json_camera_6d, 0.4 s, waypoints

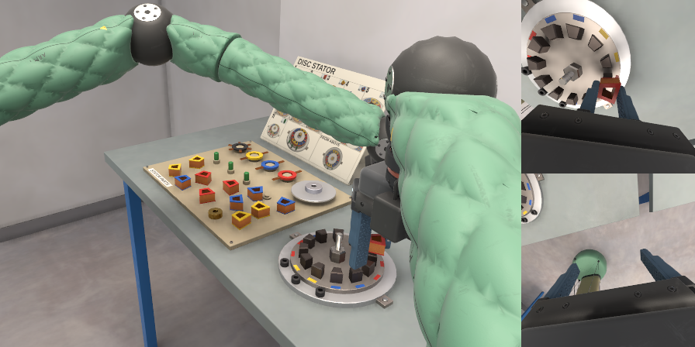R 146 117 481, -2 90 44, 57 37 -73, 110. L 226 130 902, -2 90 44, 99 9 -14, 31. Camera 1437, 2 -90 -44
{"right": {"position": [0.146, 0.117, 0.481], "rotation": [0.821, -0.237, 0.519, 0.571, 0.367, -0.734], "gripper": 0.110}, "left": {"position": [0.226, 0.130, 0.902], "rotation": [0.168, -0.432, 0.886, 0.986, 0.088, -0.144], "gripper": 0.031}}

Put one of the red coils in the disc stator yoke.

{"right": {"position": [0.146, 0.117, 0.481], "rotation": [0.821, -0.238, 0.519, 0.571, 0.367, -0.735], "gripper": 0.110}, "left": {"position": [0.224, 0.136, 0.907], "rotation": [0.168, -0.432, 0.886, 0.986, 0.088, -0.143], "gripper": 0.000}}
